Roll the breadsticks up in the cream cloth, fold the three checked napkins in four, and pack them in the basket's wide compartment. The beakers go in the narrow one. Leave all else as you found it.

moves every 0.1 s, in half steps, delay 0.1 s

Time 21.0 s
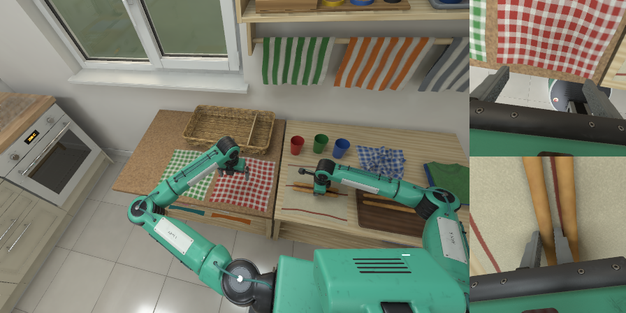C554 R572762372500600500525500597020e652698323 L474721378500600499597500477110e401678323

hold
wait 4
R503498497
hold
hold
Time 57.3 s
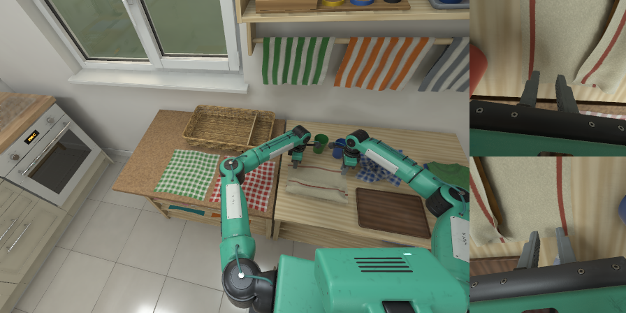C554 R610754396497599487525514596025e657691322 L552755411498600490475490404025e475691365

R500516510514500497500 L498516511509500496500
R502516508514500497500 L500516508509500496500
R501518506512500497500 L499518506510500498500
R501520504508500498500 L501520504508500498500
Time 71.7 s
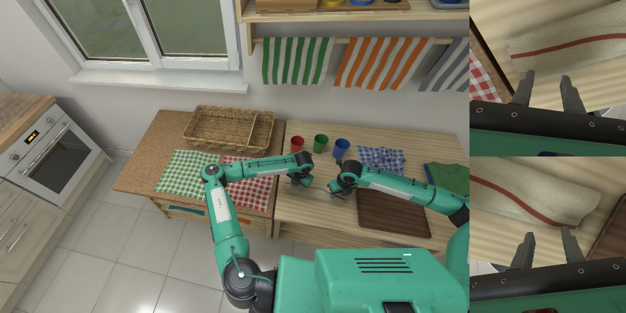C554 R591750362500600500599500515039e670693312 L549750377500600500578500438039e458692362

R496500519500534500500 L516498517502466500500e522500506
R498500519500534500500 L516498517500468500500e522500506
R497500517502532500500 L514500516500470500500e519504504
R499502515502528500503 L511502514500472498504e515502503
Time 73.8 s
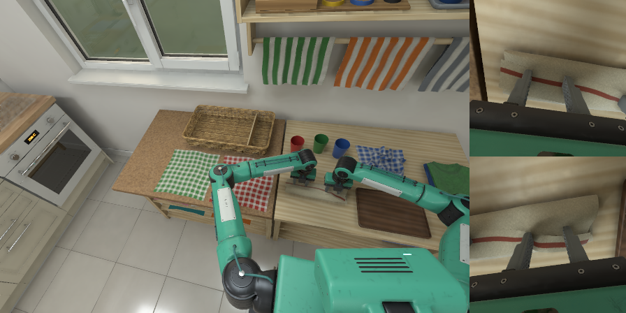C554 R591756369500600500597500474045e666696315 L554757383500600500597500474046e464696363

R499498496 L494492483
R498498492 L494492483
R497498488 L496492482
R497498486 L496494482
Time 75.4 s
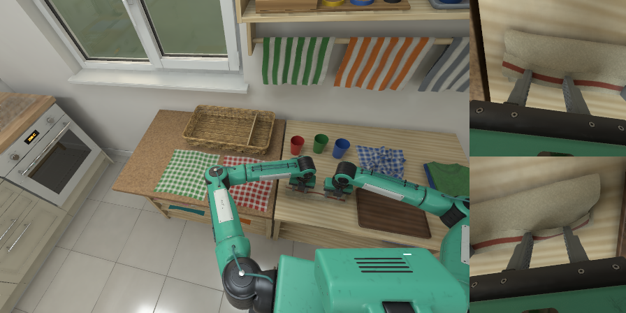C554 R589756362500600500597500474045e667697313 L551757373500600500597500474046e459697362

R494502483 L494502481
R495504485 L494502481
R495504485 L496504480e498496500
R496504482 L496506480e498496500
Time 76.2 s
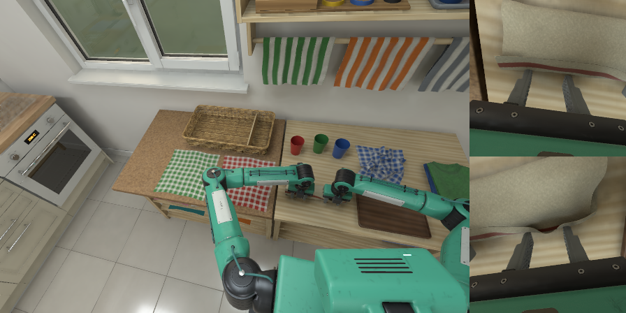C554 R586759355500600500597500474045e668699312 L549760365500600500597500474046e456698361

R497512486 L495512485
R495512485 L497512484
R495510485 L497510484
R494506483e500500500 L494506483
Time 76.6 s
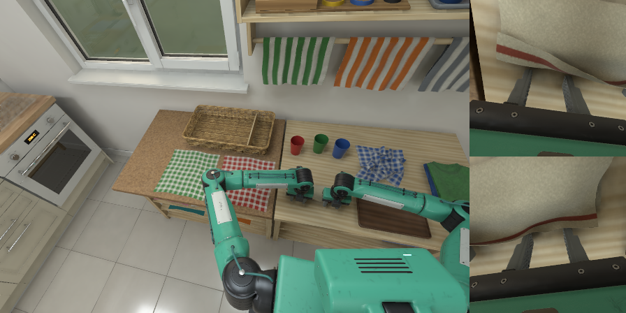C554 R585762352500600500597500474045e668701311 L548762362500600500597500474046e455700360

R496502482 L494502483
R496498482 L494500483
R494498483 L496498482
R496498489 L497498488
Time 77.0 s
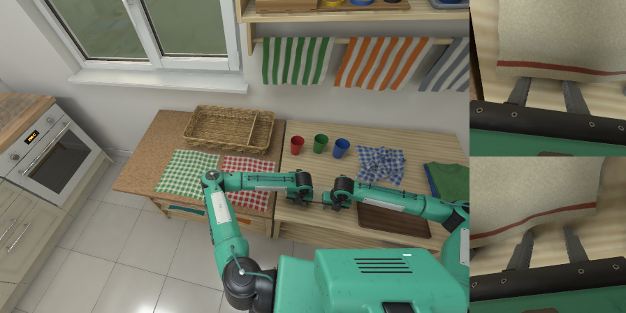C554 R584762349500600500597500474045e669701311 L547763358500600500597500474046e454701359

hold
hold
hold
R498480492 L499488496
R499458486502500500503 L499476496502500500500
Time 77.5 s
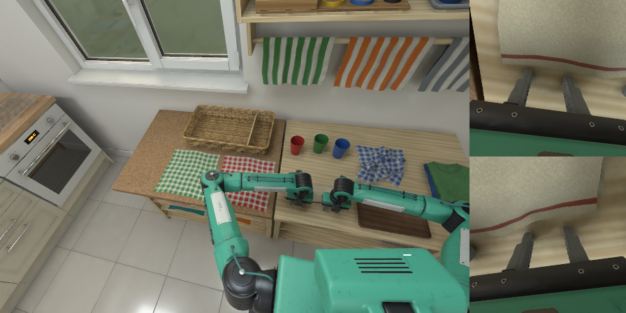C554 R584761348500600500597500474045e669701311 L547762358500600500597500474046e454701359

R500440480 L497458497506500499500
R500428473500498500500 L495440495508500498500
R502422469e512460499 L491422498508500498500e489456504
R502426469498498500500e514462497 L490408502508498498500
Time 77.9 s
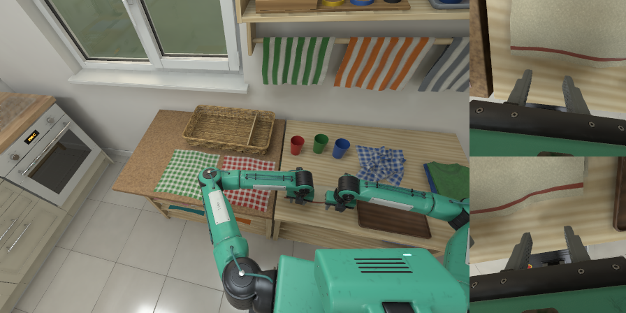C554 R584746343500600501597500475048e671693311 L545750358501600505597500474046e452694360

R502440473e508470498 L491404506510498498500
R502456479500498500503 L490406508510500498500
R500474490 L488404511508500498500
L488404513510500498503
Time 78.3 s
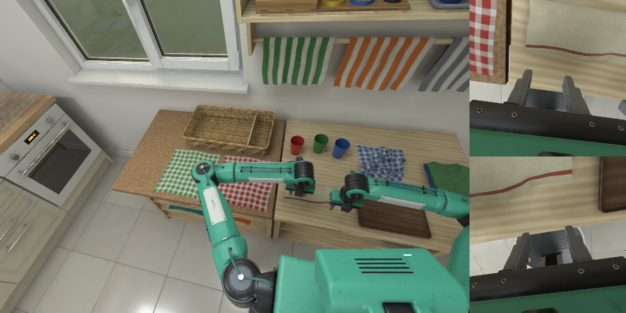C554 R585736339500600501597500476051e673688310 L543728360503599512597500475046e450683360

L488406513510498498500
L488406513510498498500
L489404515510500498500e495448495
L486404513510500498500e494448493
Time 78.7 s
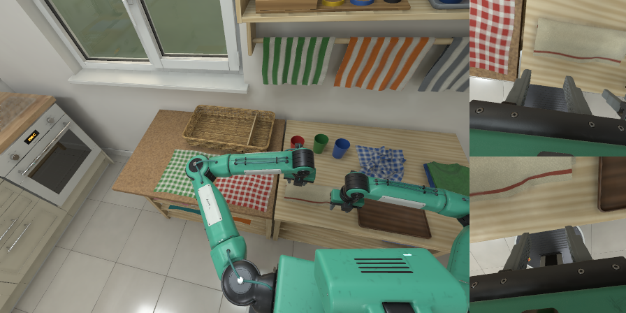C554 R585736339500600500597500476051e673688310 L541707363505598520597500475049e448672360

L486406513510498498500e494446491
L488408513510498498500e486430484
L490418510508500498500e490434484
L493432506506500499500e496458489
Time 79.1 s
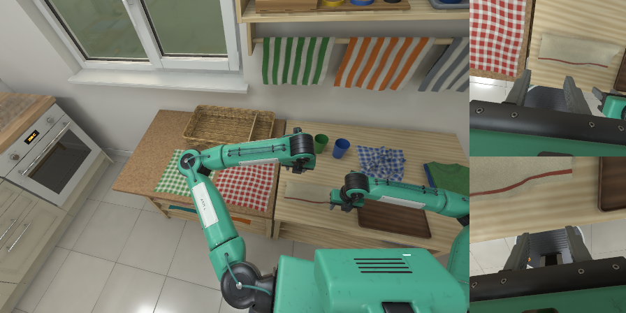C554 R585736339500600500597500476051e673688310 L538688366506596526597500476049e445658356

L495452503504500499500e498472492
L497472503504500499500e496478493
L498486500e499488496
Le502498500
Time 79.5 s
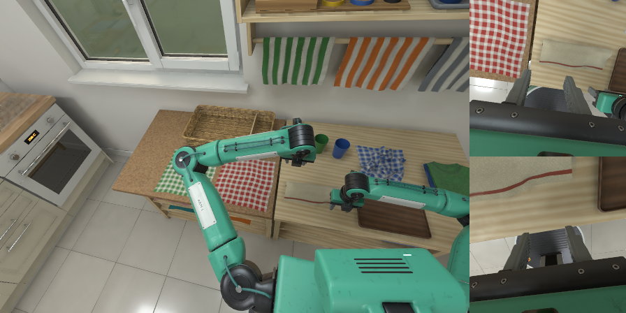C554 R585736339500600500597500476051e673688310 L537681367507596529597500476049e444653355

hold
hold
B500502500
B500509500
B500518500
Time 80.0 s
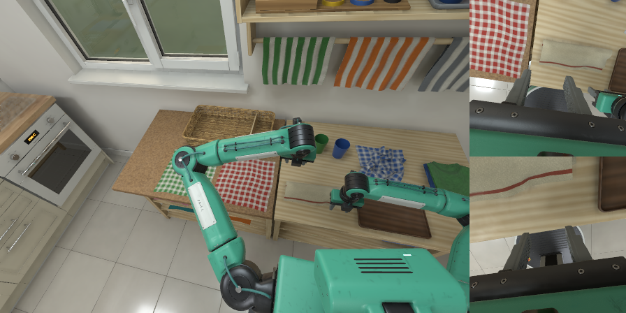C554 R584736339500600500597500476051e671688311 L536680367507595529597500476049e443652355

B500527500
R494498499 B500536500
B500544500
B500551500
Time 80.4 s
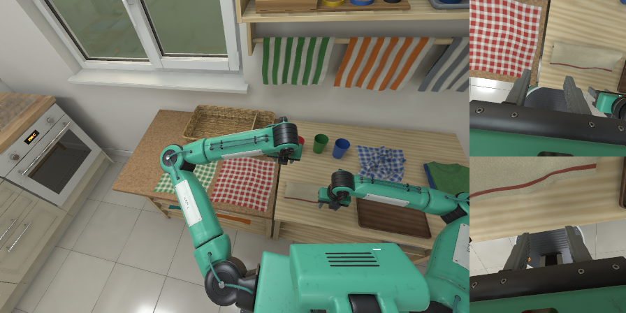C554 R569736343500600500597500476051e656688314 L521681371507595529597500476049e428652359

B500557500
B500561500
B500565500
B500566500
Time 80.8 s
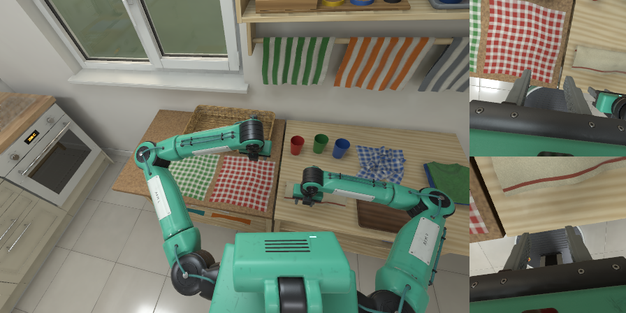C554 R542736349500600500597500476051e630688321 L495681378507595529597500476049e402652365

B500567500
B500567500
B500565500
B500562501
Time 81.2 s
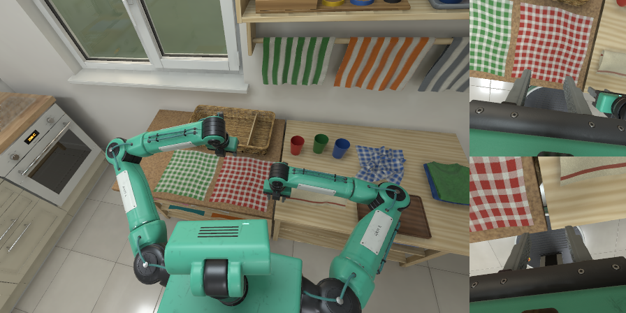C554 R513736356500600500597500476051e602688328 L466681385507595529597500476049e373652372

B500557501
B500551500
B500544500
B500537500
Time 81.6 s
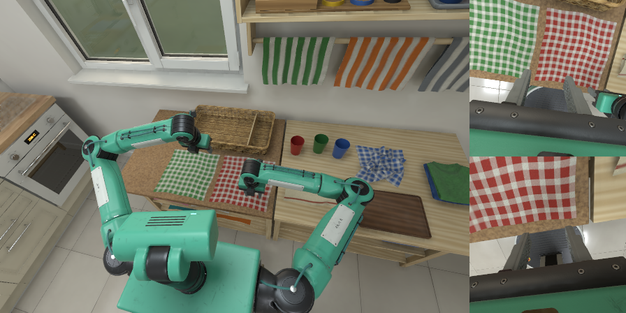C554 R491736362500600500597500476051e579688333 L443681390507595529597500476049e350652377

B500528500
B500519500
B500510500
hold
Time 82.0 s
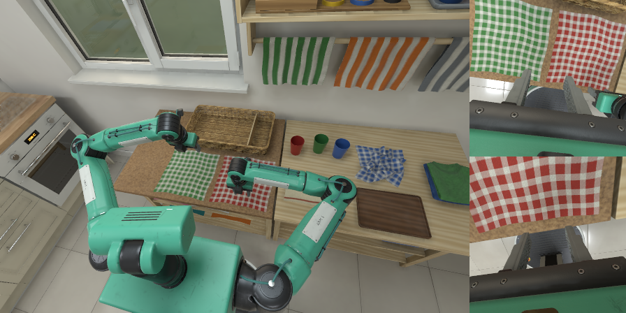C554 R482736364500600500597500476051e570688335 L434681392507595529597500476049e342652380

hold
hold
hold
hold
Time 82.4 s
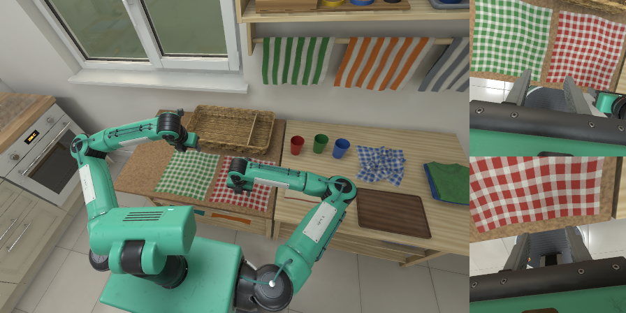C554 R482736364500600500597500476051e570688335 L435681392507595529597500476049e341652380

R500500498 L500500498500502500500
R500502498 L504500499500504502500
R496508499 L504502501501508504500
R492510500 L507506503499514504500
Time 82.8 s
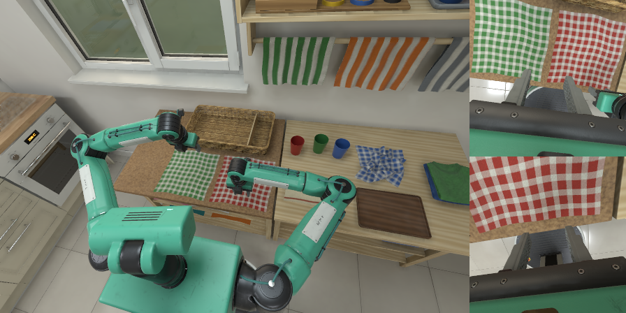C554 R482737364500600500597500476051e570689336 L435681393507596529596501473049e342653380

R490512500 L507510505499522506500
R488516501 L509510506500526508500
R488516501 L514512507500530508500
R488516501500500500497 L516516509500532510500
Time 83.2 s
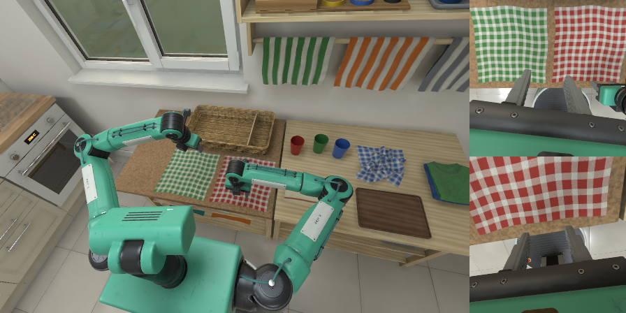C554 R479741364500600500597500476051e568691337 L437684394507596527589506455049e344655381

R488516501 L519518510500534510500
R488516501 L521520512498534511500
R488516501 L523522511498534509500
R490516500 L525524513500534508500
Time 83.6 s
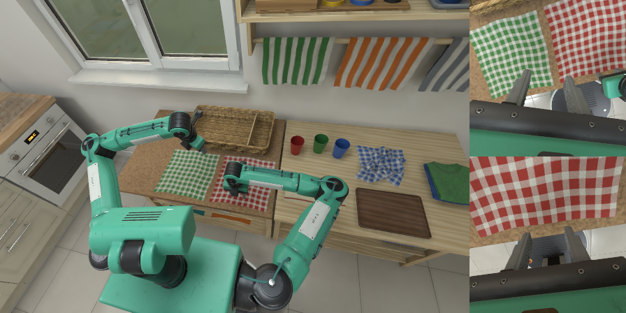C554 R477745365500600500597500476048e565693339 L442689397506597523573512433049e349658384

R492516500 L525526513500534508500
R492518500 L528526515500534508500e527510511
R494520499 L530526514500534508500
R494518499 L528526515500534508500
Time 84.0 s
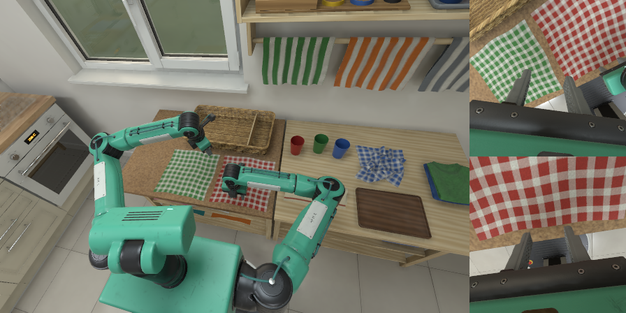C554 R475749365500600500597500476048e564696339 L448695401505598521552515416049e354660386

R496516499 L527528513500534508500
R498512500 L527526513500534508500
R500508498 L527526513499534506500
R500504498 L528528515499534506500
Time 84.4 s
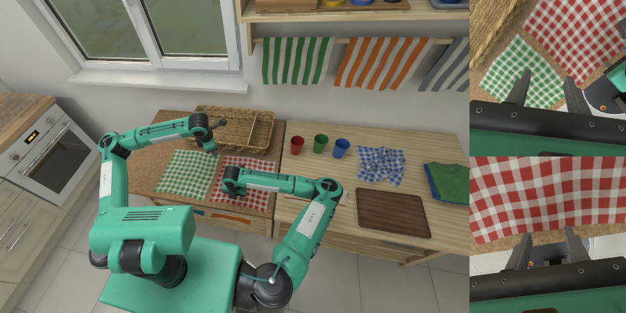C554 R474752365500600500597500476048e563698339 L454701405505598519527517405049e360663388

R500502498 L528528515499534506500
L527526513499534506500
L527526513499536506500
L527528513499536506500e532510505
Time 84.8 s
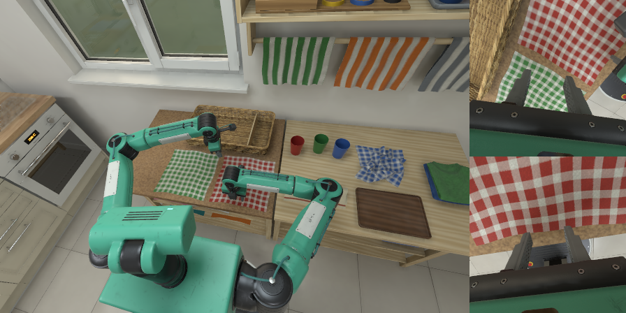C554 R474753365500600500597500476048e563698339 L460708408504599516499516401049e367667390

L527528513499534506500e528508504
L525526513499534506500
L525528513499534506500
L525530513499534504500
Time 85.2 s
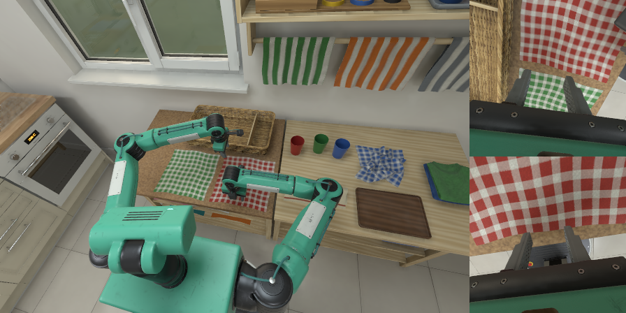C554 R474752365500600500597500476048e563698339 L466715412503599514472514405049e373669391

L527528513499534504500
L525528513499534504500
L525530513499536504500
L525530513499536504500
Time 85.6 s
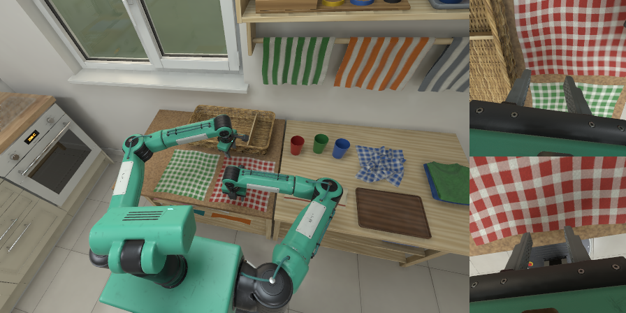C554 R474752365500600500597500476048e563698339 L472722415503599511447511416049e380673391

L525528511499534504500
L523530511499534504500
L523530513499534504500
L523530513498534502500e535514499
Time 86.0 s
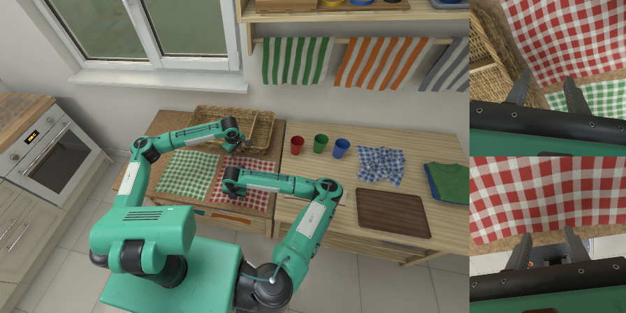C554 R474752365500600500597500476048e563698339 L478729418502600509426507433049e387677391

L521532512498536502500e533512499
L521532512498536502500
R500498498 L521532512498534502500
L519532512498534502500
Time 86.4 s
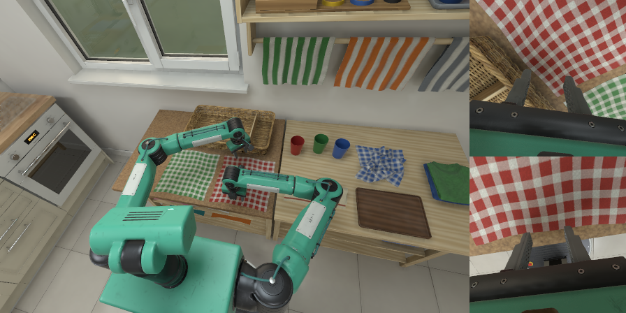C554 R474752365500600500597500476048e563698339 L483736421502600506410504456049e393680391

L517532513498536502500
L517532511498536502500
L514530509498534502500
L512528508498534502500
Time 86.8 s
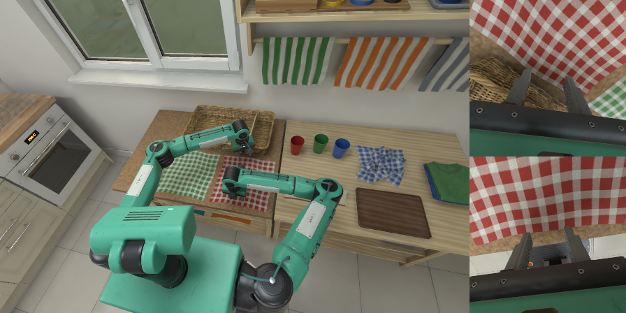C554 R474752365500600500597500476048e563698339 L487744424501600503402501482049e399684390

L508526507498536500500
L507522505498534500500
L505518505498532500500e520504496
L503516503498528500500e518504496
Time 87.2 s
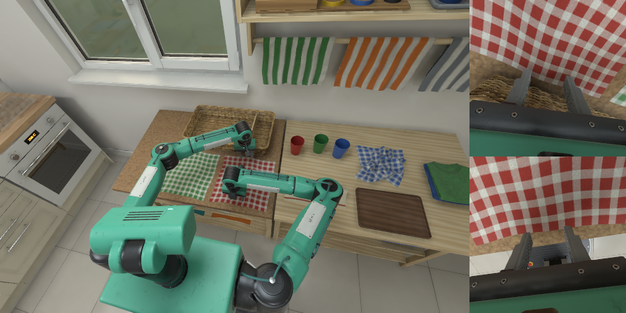C554 R474753365500600500597500476048e563698339 L489750426500600501400500508049e403686389

L500512502498522500500
L500510500498518500500
L500506500500512500500
L498502500500508500500
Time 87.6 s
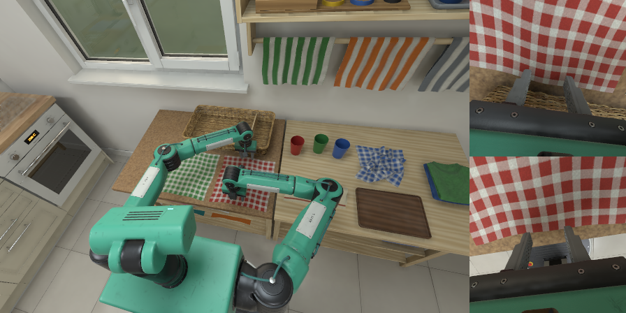C554 R474753365500600500597500476048e563698339 L489752426500600500402500522049e405688388

hold
hold
hold
R500504498 L500504498
R500510498 L500510500
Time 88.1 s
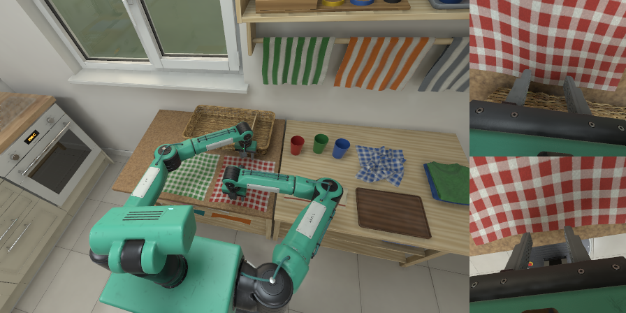C554 R474753365500600500597500476048e563698339 L489753427500600499403500524049e405688388

R500516498 L500518500
R500522498 L502524502
R500524498 L502526502
R500524498 L502526502
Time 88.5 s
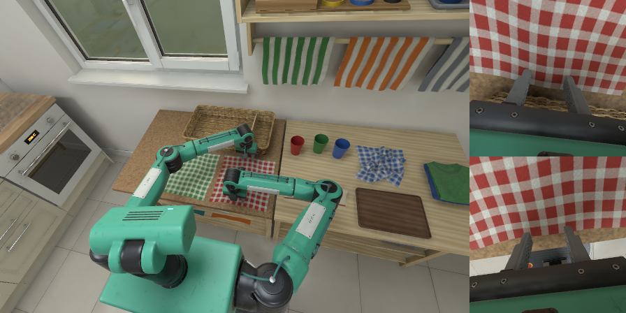C554 R475758365500600500597500476048e563701338 L490758427500600499403500524049e406691387

R500524498 L502526502
R500524498 L502524502
R498518498 L500518500
R498512498 L500512500
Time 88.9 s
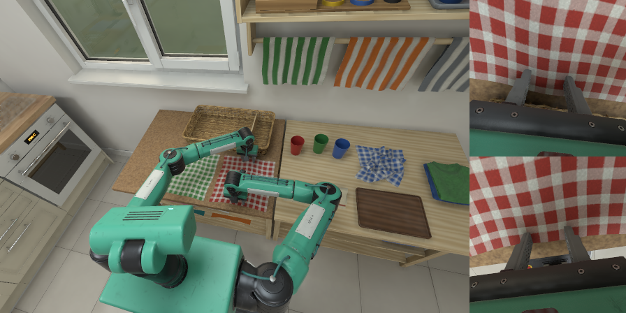C554 R475763365500600500597500476048e563704338 L490764428500600499403500524049e408694386

L498506498
R500504498 L498506498502500500497
L498506500500500500496
hold
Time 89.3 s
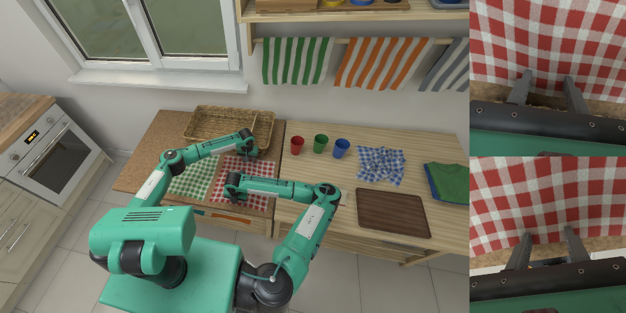C554 R475763365500600500597500476048e563704338 L490764428500600500403500524046e409695386

L498506498500500500503
hold
hold
R498504498500500500493 L498506498500500500493
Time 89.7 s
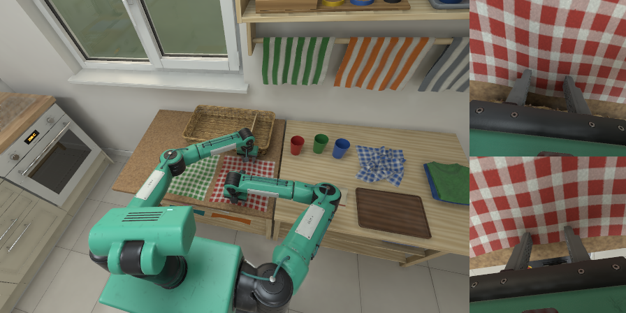C554 R475763365500600500597500476048e563704338 L490764428500600500403500524048e409695386

hold
hold
R500504498500500500504
hold
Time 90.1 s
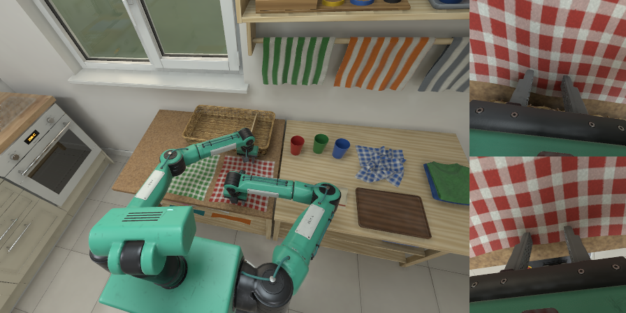C554 R475763365500600500597500476048e563704338 L490764428500600500403500524042e409695386

hold
R500504498498500500504 L498506498500500500495
hold
hold
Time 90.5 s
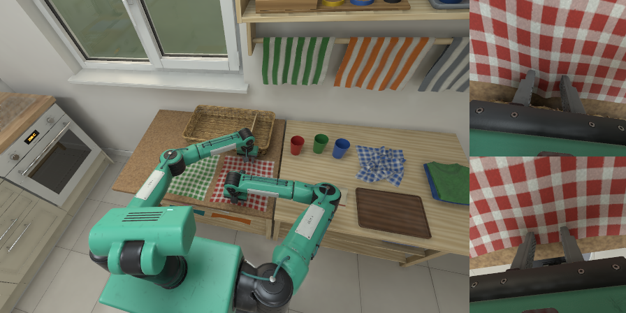C554 R475763365500600500597500476037e563704338 L490764428500600500403500524037e408695386

hold
R498504498500500500504 L498506498500500500493
hold
R500504498500500500504 L498504498500500500494
hold
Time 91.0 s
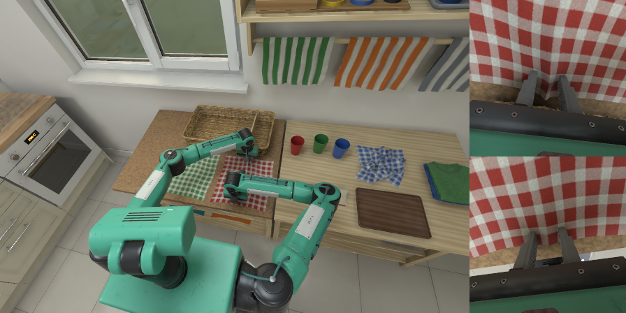C554 R475763365500600500597500476026e563704338 L490764428500600500403500524026e408695386

hold
R500504498500500500504 L498504498498500500495
hold
hold
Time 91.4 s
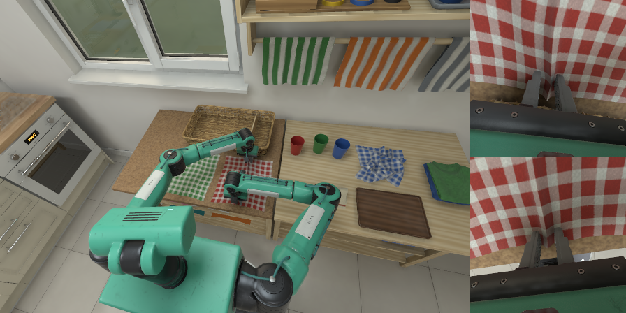C554 R475763365500600500597500476021e563704338 L490764428500600500403500524021e409695386

R498504498500500500504 L498504498500500500493
hold
R500504498500500500504 L500504498500500500495
hold
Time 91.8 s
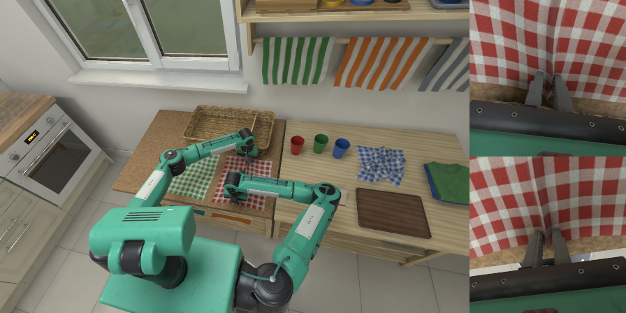C554 R475763365500600500597500476010e563704338 L490764428500600500403500524010e409695386

L498504498
R498504498500500500504 L498504498500500500497
Re500496502
L500504498500500498503
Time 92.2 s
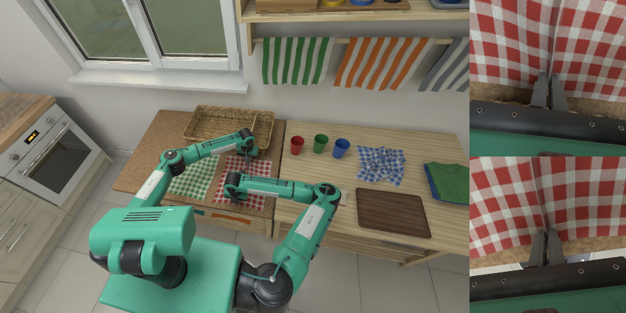C554 R475763365500600500597500476004e563703338 L490764428499600500403500524005e409695386

hold
L500504498500500500500
R500504498500500500504 L500504498500500500497
hold
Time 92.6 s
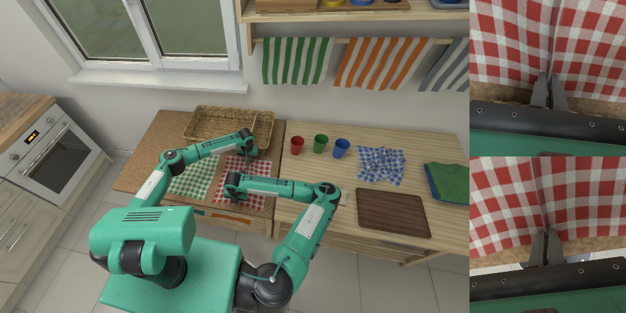C554 R475763365500600500597500476002e563703338 L490764428500600500403500524006e408695386

R500504498500500500504
L500504498
hold
hold
L500504498500500500504
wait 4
R499500496 L500500500
R499496496 L500494500
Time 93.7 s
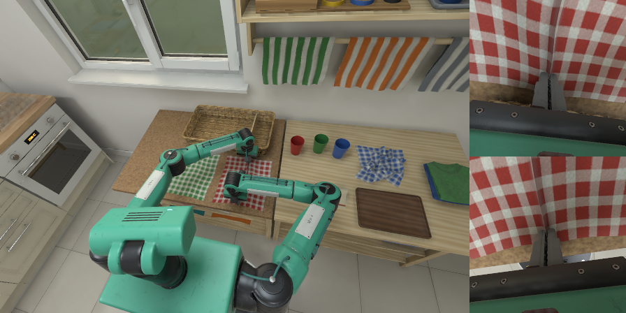C554 R475763365500600500597500476002e563703338 L490764428500600500403500523002e409695386

R499486494 L500486498
R499476494 L499476496
R501470494 L499468496e500480502
R501464494 L501464494
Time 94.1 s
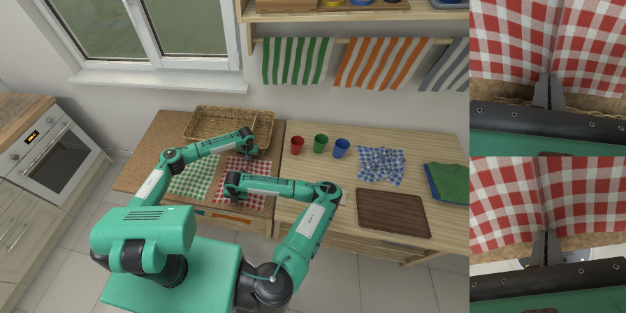C554 R475759364500600500597500476002e564701338 L491760428500600500403500524002e408692387

R503460493 L505460493
R507458492 L507456492
R509456492 L509456492
R512456489 L510456492
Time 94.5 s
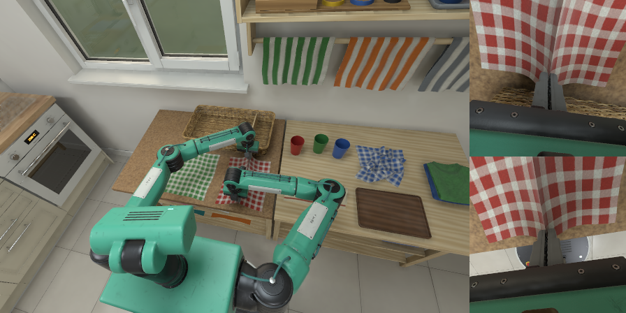C554 R476750363500600500597500477002e565697338 L492751426500600500403500523002e408687388

R514458489 L514458489
R514458489 L516458488
R516460490 L516458490
R517460492e516474490 L516460490
